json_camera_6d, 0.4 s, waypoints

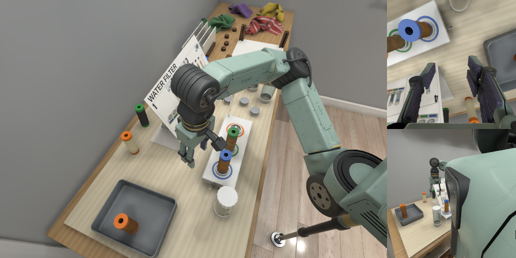R 7 69 541, 2 59 81, -68 60 -42, 56. Base. Camera 685, -2 -59 -81
{"arm": {"position": [0.007, 0.069, 0.541], "rotation": [0.730, 0.546, -0.410, -0.683, 0.597, -0.421], "gripper": 0.056}, "base": [0.000, 0.000, 0.000]}

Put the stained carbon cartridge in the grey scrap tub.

{"arm": {"position": [0.136, -0.011, 0.608], "rotation": [0.680, 0.584, -0.443, -0.733, 0.560, -0.386], "gripper": 0.056}, "base": [0.000, 0.000, 0.000]}
